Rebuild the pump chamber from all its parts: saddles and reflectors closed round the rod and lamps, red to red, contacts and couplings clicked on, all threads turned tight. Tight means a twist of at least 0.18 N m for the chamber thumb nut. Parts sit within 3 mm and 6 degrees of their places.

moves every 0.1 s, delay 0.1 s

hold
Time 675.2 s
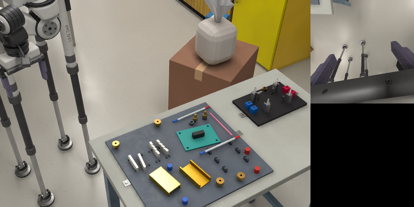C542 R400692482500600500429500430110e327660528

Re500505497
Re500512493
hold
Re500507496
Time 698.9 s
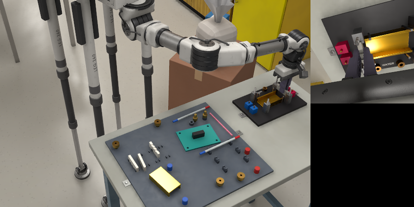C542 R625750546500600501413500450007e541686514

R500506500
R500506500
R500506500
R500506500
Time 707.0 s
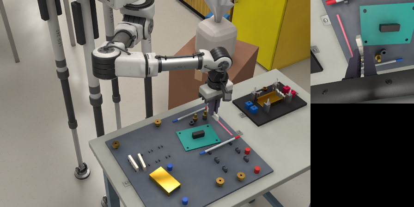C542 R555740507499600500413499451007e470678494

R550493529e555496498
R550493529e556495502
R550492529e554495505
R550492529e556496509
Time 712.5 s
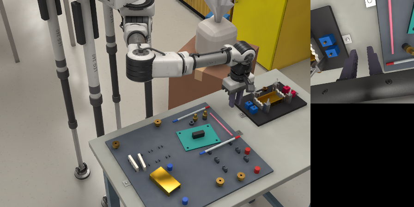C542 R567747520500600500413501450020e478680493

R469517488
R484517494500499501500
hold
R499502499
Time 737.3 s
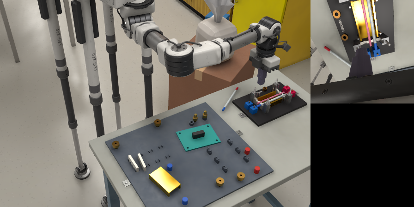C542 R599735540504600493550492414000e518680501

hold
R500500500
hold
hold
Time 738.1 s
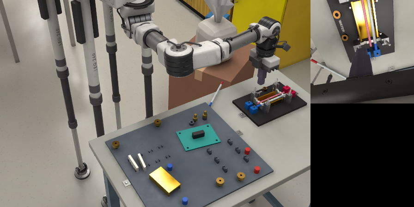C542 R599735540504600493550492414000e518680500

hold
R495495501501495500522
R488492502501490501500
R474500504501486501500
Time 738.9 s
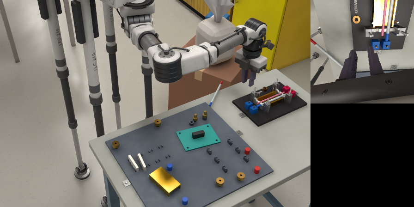C542 R582739543504600497571495430022e503684495

R453521508502484502500
R453521507502484502500
R456521507501484502500e467509496
R469522505501485502500
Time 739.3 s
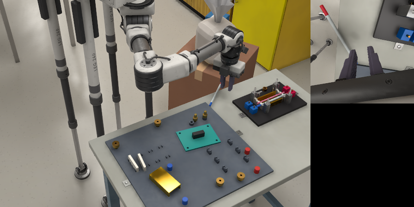C542 R563748546502600500585498448022e489690492

R483520503501488502500
R494513501501493502500
R498505500
hold
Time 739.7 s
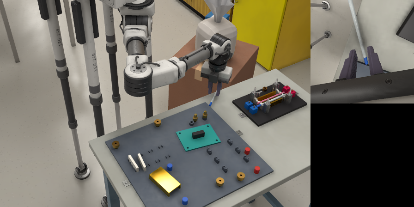C542 R557754547500600501592501461022e486693491

R500500500
R501500501
R504501507
R507502514
R509506519
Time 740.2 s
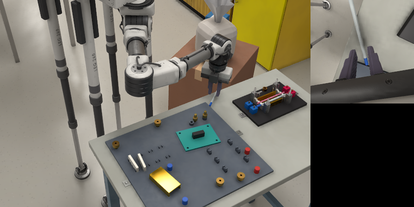C542 R557754549500600501592501461022e489693492

R508509519499501500500
R506513513
R502514506
R501510501
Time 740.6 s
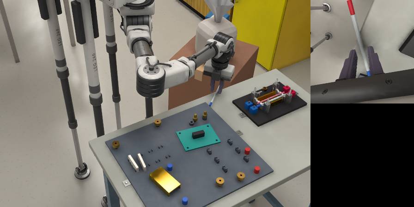C542 R560759555499600500592500460022e496696493

hold
R500500500
R500500500500500500497
hold
hold
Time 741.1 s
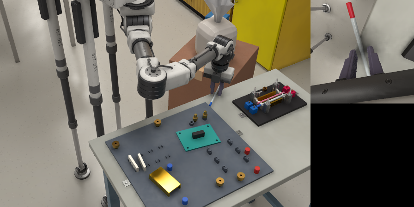C542 R560760555499600500591501460022e496696493

hold
R500500500500500500497
hold
R500500500500500500497
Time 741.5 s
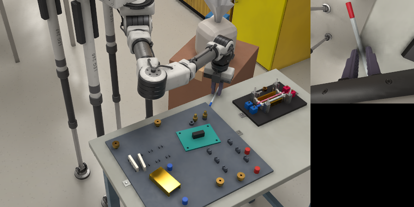C542 R560760555499600500591501460016e496696493

hold
R500500500500500500497
hold
R500500500500500500497
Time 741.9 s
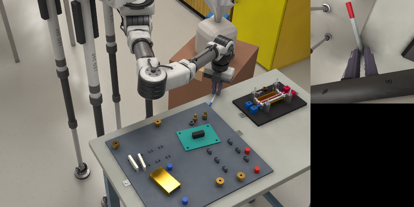C542 R560760555499600500591501460010e496696493

hold
hold
hold
R500486500
R500471500
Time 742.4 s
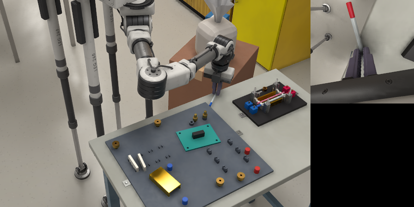C542 R560760555499600500591501460007e496696493

R500456500e497474499
R502450500500501500500e499471500
R514454497500505499500e507474503
R528465494500510498500
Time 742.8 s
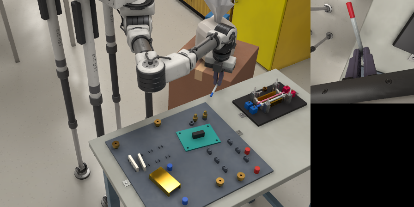C542 R561742555500600500591500459007e497685493

R541481490499515498500
R549493488498518498500
R552500488498518498500e535494511
R553501488497518497500e534494512
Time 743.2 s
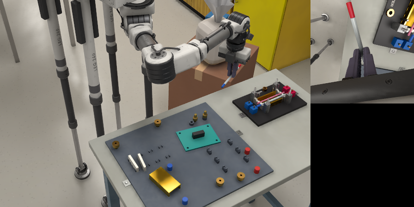C542 R578735551502600498580497440007e509682496

R552501487497519497500e533495513
R552501487497519497500e534497515
R550504487497519497500e533498516
R546509489497517498500e531502516
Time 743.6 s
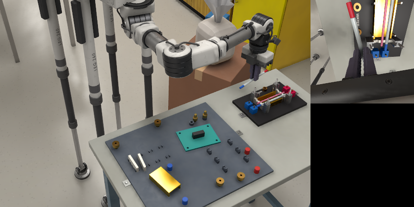C542 R599735546504600494562493422007e522680503

R531520492498512498500e522508511
R516530496499507499500e512515505
R505533498499503499500e505516501
R502529499e501514499
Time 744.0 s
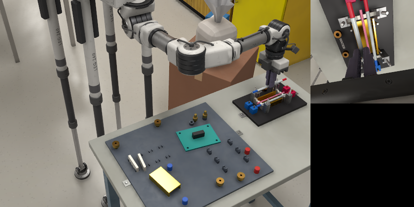C542 R610744543504600491549490413007e529685506

R500517500
hold
hold
R500500500
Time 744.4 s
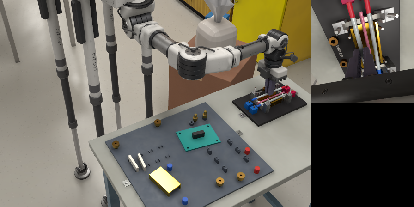C542 R610750543505599490549489413007e529687505

hold
R500502500
R500504499
R500505499
R501505499
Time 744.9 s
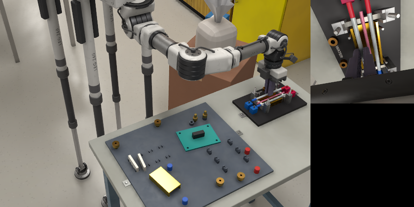C542 R610751543505599490549489413007e529688505

R501505500
R500505500
hold
R500500500
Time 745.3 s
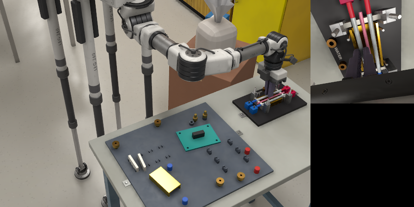C542 R611752543505599490549489413007e529688505

hold
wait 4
R499500500500500500506
hold
R500500500
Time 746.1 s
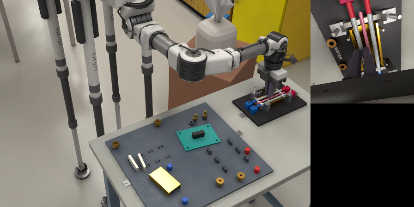C542 R610752543505599490549489413007e529688505

hold
R500492500
R500479500
R495466497500502500500
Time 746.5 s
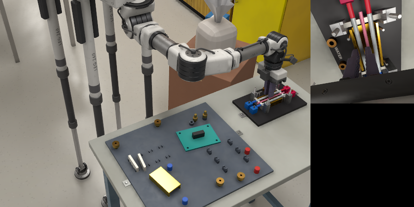C542 R610750543505599491549489413013e529687505

R486460491500505500500e486480494
R472468482501509500509e472481487
R460485474501513501500e459489481
R452500470501516501500e451498479
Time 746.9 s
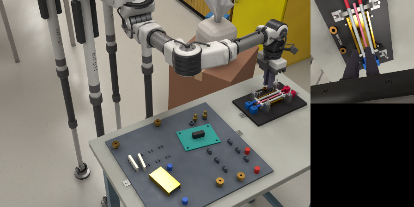C542 R603737538504599491541490409013e518680500

R450504469501517501500e448500481
R449504468502517500500e446502484
R449504468502517501500e445503487
R449504468501517501500e444502491
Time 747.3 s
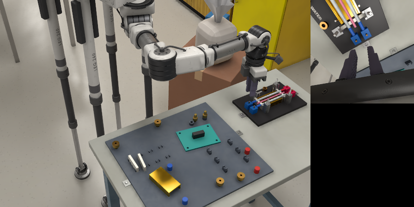C542 R582738525502600492518492402022e496681493

R450504469501517501500e442503494
R450504469501516500500e441504498
R449504469501516500500e441504502
R449505469501517500500e442504506
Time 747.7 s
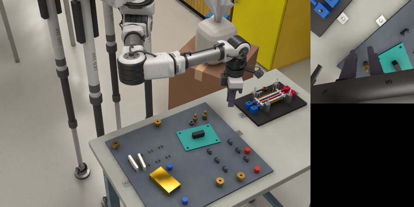C542 R562740513500600493495493400022e472683492

R450504469502517501500e446502510
R450504468502517501500e447503513
R450504468501516500500e449505516
R450503468500516500500e449503519
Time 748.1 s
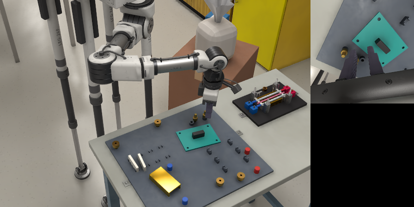C542 R541741500498600496471496404022e450684497

R450504469501516500500e453504521
R450504469501517500500e458504522
R450504469501517500500e461503523
R449505469501517500500e464503524
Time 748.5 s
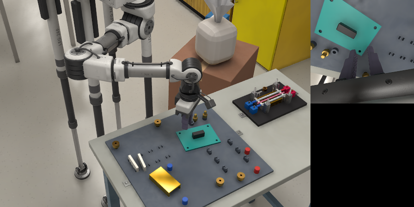C542 R521743487498600497450497414022e431686507

R450504468501517500500e468505523
R450504468501517499500e471506523
R450504469500516499500e475503522
R450504469500516500500e480503519
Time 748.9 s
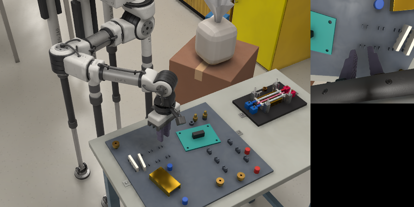C542 R500745474499600500431499428022e419688516

R451503469500517500500e483502517
R458508474501516499500e486505514
R470514482501514499500
R484515490500509500500
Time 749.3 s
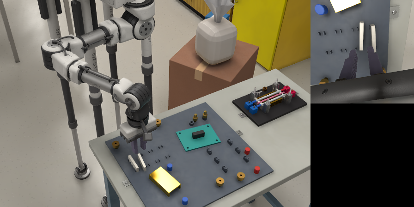C542 R482747463501600501416501445022e414690522

R495509496
hold
R500500500
hold
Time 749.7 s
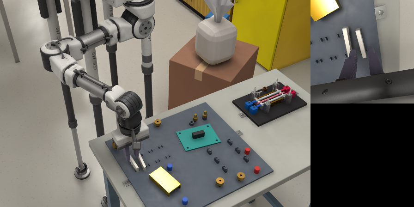C542 R479750461500600500413501450022e413691522

R500504500500501500500
R501510500
R501514500500500500500
R500515500
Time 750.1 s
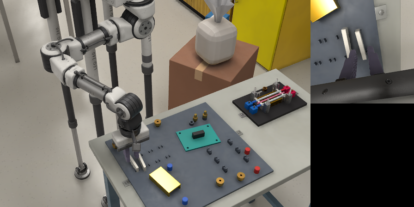C542 R479754461500600501413500451022e413693522

R500511500
R500506500
hold
hold
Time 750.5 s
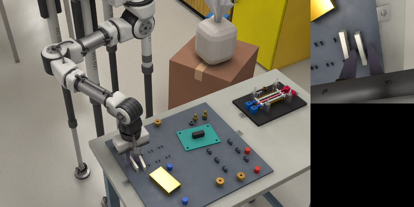C542 R479757461500600500413501451022e413695522

R500500500500500500478
hold
hold
hold
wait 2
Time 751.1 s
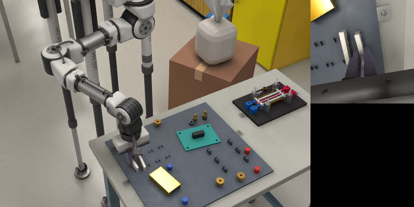C542 R479757461500600500413500451007e413695522

hold
hold
R500486500
R502472502
R513465508
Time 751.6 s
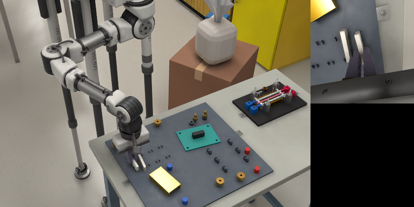C542 R480751461500600500413500451007e413693522

R527469516
R540479523500500500500
R547490528499500499500e515492486
R549496530
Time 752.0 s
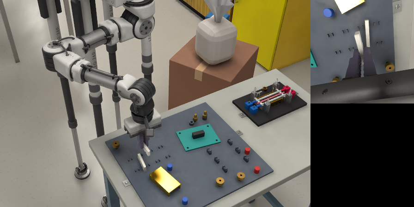C542 R494742470500600500413500451007e417688518

R550496530
R550495530
R550497530500500499500e528496478
R549497530e532493478
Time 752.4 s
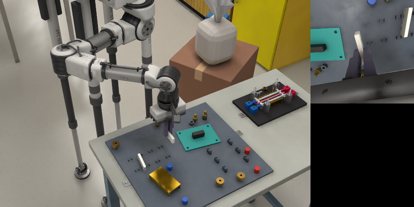C542 R514741482501600499413500451007e428687509

R549497530e535492478
R549497530499500499500e540495478
R550496529e543494479
R550496529e546492481
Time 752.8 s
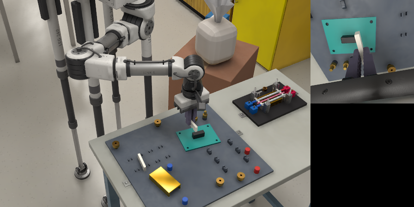C542 R534739494501600498413500451007e444684500

R550496530
R549496530
R549496530499500499500
R549496530e553494491
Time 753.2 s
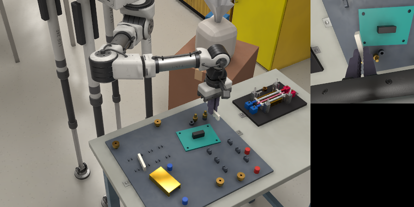C542 R554738506501600498413500451007e464682494

R550496530e556492495
R550496530e555493498
R549497530e556496502
R549496529499500499500e556495506
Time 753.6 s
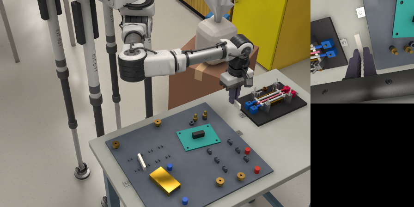C542 R575736519502600497413500451007e488679493

R549496530e555497509
R549496530e555496513
R549497530499500499500
R549496529
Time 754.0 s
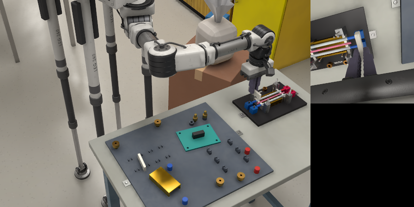C542 R595735531502600496413500451007e511677498

R549496530
R549496530e549498526
R548498529499499499500e547498529
R542505525e540502527
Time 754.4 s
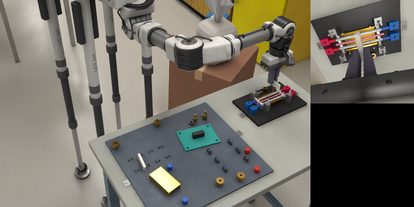C542 R615733543502600495413500451007e531677509

R533514520
R519522511
R507524504
R501516501
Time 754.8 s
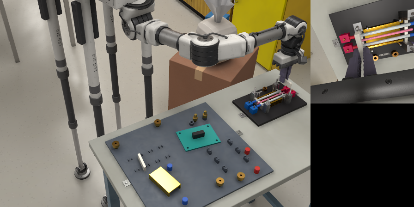C542 R624741548503600495413500450007e540682514

R499506500
R500501500
hold
hold
R500502500
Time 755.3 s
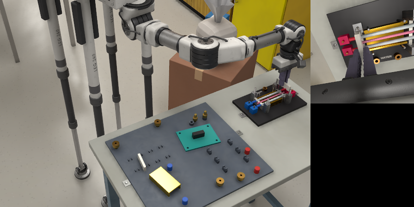C542 R624743548503600495413500450007e540683514

R500504500
R500505500
R499505500
hold
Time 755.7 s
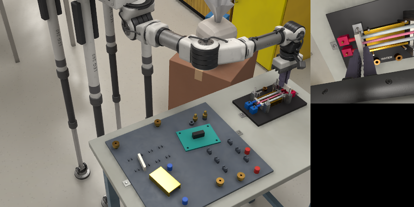C542 R624744548503600495413500450007e540684514

R498502499
hold
R498502499
R499501500
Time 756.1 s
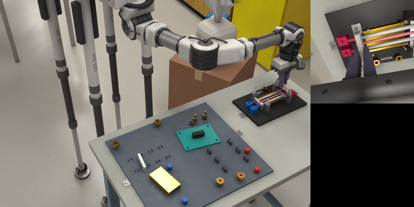C542 R623745548503600495413500450007e540684514

R499501502
R499502502
R500503501
hold
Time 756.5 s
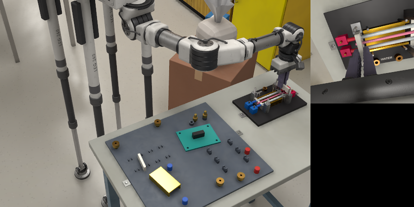C542 R623745549503600495413500450007e540685514

R502502501502500501500
R502503500503500502500
R501503500504500502500
R500501500503500501500e500499500
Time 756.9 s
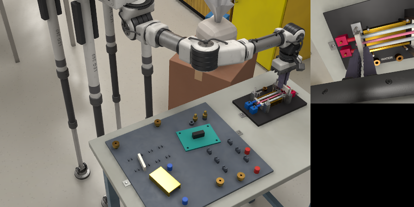C542 R623746549501600497413500450007e540686514

R500501499503500501500
R500503499
R500505500
R500506500
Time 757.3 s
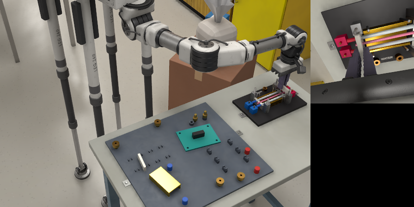C542 R623747549500600500413500450007e540686514

R500506500
R500506500
R500506500
R500506500
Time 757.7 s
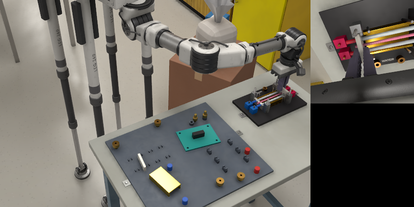C542 R623750549500600500413500450007e540688514

hold
hold
R500502500500500500510
R500502500500500500507
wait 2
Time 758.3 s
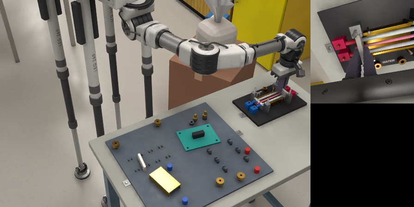C542 R623750549500600501413500450007e540688514

hold
hold
R500496500
R500484500
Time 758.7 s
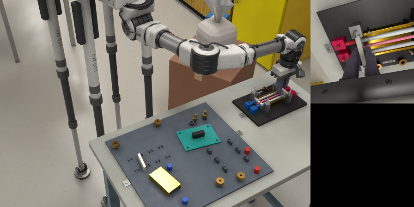C542 R623751549500600501413500450014e540688514

R498472498
R489464493500501500500e488480493
R478466486500501500508e478479486
R465479477500501500500e466486477
